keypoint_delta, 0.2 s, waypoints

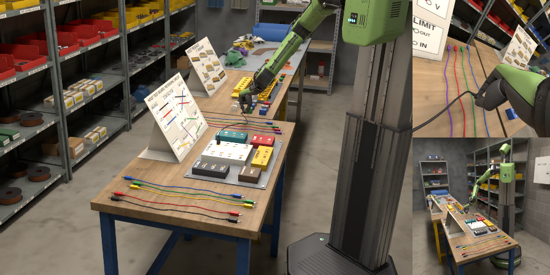R 200 796 2187, -1 100 5, -62 -5 78, 1, tips 15 35 124, 16 57 126, 6 44 63, -10 42 56. Base. Camera 1676, 0 40 92, 100 -1 0

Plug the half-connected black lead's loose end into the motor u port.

R497498496497500500502501493t503524490i505476489m500500500r500500500 B500500500
